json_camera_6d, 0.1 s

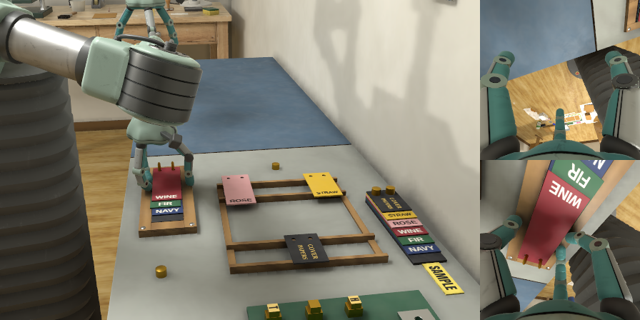R -172 40 1013, -5 91 41, -99 0 -12, 55, tips 0 -71 146, 14 10 147, -14 10 147. L -221 -276 1232, 0 91 40, 31 38 -87, 142, tips 0 82 147, 71 -41 147, -71 -41 147. Base. Camera 1295, -1 -91 -40
{"right": {"position": [-0.172, 0.040, 1.013], "rotation": [0.112, 0.413, -0.904, -0.992, 0.001, -0.123], "gripper": 0.055, "thumb": [0.000, -0.071, 0.146], "index": [0.014, 0.010, 0.147], "middle": [-0.014, 0.010, 0.147]}, "left": {"position": [-0.221, -0.276, 1.232], "rotation": [0.950, -0.130, 0.284, 0.312, 0.383, -0.869], "gripper": 0.142, "thumb": [0.000, 0.082, 0.147], "index": [0.071, -0.041, 0.147], "middle": [-0.071, -0.041, 0.147]}, "base": [0.000, 0.000, 0.000]}

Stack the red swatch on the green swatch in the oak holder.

{"right": {"position": [-0.172, 0.038, 1.012], "rotation": [0.112, 0.413, -0.904, -0.992, 0.001, -0.123], "gripper": 0.055, "thumb": [0.000, -0.074, 0.146], "index": [0.014, 0.010, 0.147], "middle": [-0.014, 0.010, 0.147]}, "left": {"position": [-0.221, -0.276, 1.232], "rotation": [0.950, -0.130, 0.284, 0.313, 0.384, -0.869], "gripper": 0.142, "thumb": [0.000, 0.082, 0.147], "index": [0.071, -0.041, 0.147], "middle": [-0.071, -0.041, 0.147]}, "base": [0.000, 0.000, 0.000]}
